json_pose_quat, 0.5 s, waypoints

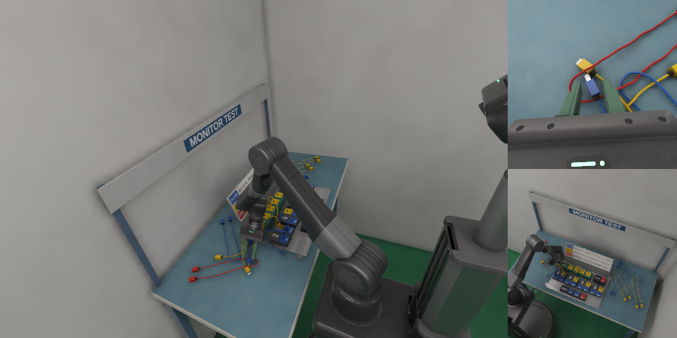R 503 -61 39, -5 68 -73, 100 7 0, 32. Base. Camera 67 501 920, 44 -73 -52, -89 -45 -13
{"arm": {"position": [0.503, -0.061, 0.039], "rotation": [0.268, -0.637, -0.679, -0.249], "gripper": 0.032}, "base": [0.000, 0.000, 0.000]}

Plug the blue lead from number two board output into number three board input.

{"arm": {"position": [0.502, -0.055, 0.021], "rotation": [0.259, -0.641, -0.680, -0.244]}}
